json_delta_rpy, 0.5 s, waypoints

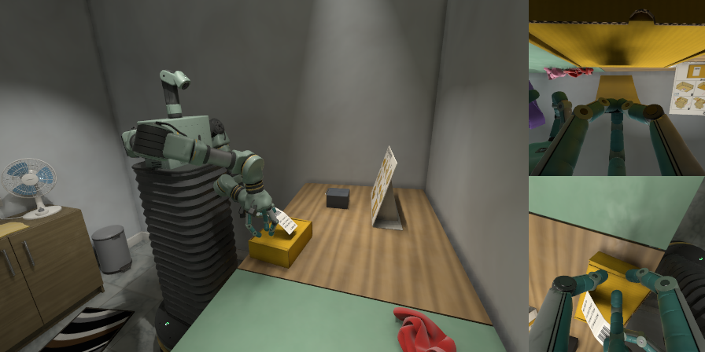R 562 -157 147, 12 7 -99, -98 16 -11, 30, tips 0 -23 146, 20 11 147, -20 11 147. L 521 -33 156, 93 2 -38, -20 86 -46, 0, tips 0 7 146, 6 -3 146, -7 -4 147. Base. Camera 965 -792 561, -50 82 -28, 86 50 -7

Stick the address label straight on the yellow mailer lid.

{"right": {"position": {"x": 8.1, "y": 7.0, "z": -3.3}, "rotation": {"roll": -4.6, "pitch": 5.7, "yaw": 8.3}, "grip": 0.22, "thumb": {"thumb_x": 0.0, "thumb_y": -0.4, "thumb_z": 0.0}, "index": {"index_x": 0.0, "index_y": -0.1, "index_z": 0.0}, "middle": {"middle_x": 0.1, "middle_y": 0.4, "middle_z": 0.0}}, "left": {"position": {"x": -0.5, "y": -0.8, "z": -0.4}, "rotation": {"roll": 0.1, "pitch": 0.1, "yaw": -0.4}, "thumb": {"thumb_x": 0.0, "thumb_y": -9.9, "thumb_z": -5.1}, "index": {"index_x": -13.0, "index_y": 7.9, "index_z": -9.0}, "middle": {"middle_x": 14.0, "middle_y": 8.0, "middle_z": -9.0}}, "base": {"forward": -0.1, "left": 0.0, "turn_left": 0.0}}
